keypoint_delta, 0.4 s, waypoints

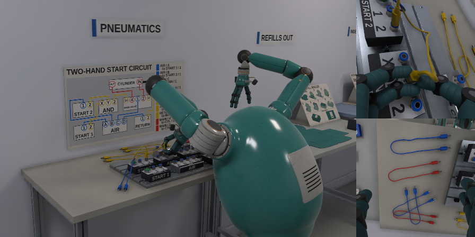R 334 380 1936, 0 100 0, -66 0 -75, 126, tips 0 -75 146, 12 74 147, -12 74 147. L -56 571 1697, -71 71 -1, -31 -30 90, 0, tips 0 9 128, 12 -12 131, -12 -1 126. Base. Camera 1489, 0 24 97, 100 -2 0

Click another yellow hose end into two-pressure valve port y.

R500500500 L512494501492492523507507479t500511502i500491499m500480505 B500500500
